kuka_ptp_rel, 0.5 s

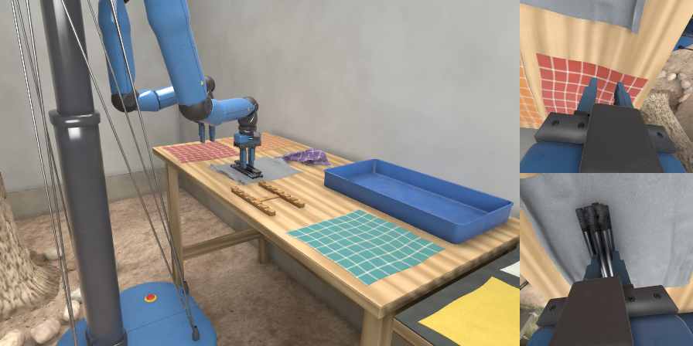R joints -30 14 74 0 -88 -60, 462 3 31, 0 0 -100, 100 0 0, 23. L joints 1 -6 109 0 -103 -91, 398 223 92, 0 1 -100, -100 0 0, 33. Torso joints 781. Base. Camera -265 -1200 478, 52 79 -32, 84 -54 1

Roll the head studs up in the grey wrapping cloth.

R: PTP_REL {A1 0.03, A2 0.10, A3 -0.73, A4 0.00, A5 0.63, A6 -0.04}
R: GRIP(0.0)
